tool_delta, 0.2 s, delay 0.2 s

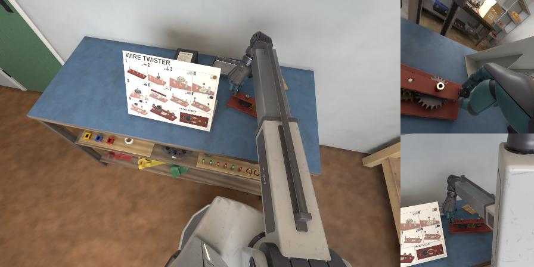R 180 741 615, -1 100 1, -73 0 -68, 22, tips 16 29 122, 24 66 123, 6 65 123, -8 29 69, -16 31 59. Base. Head 34 63. Camera 1662, 0 89 45, 100 0 0

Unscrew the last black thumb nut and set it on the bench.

R501500500501501594510t500496500i500505500m500506500r499501505l499501505 B500500500
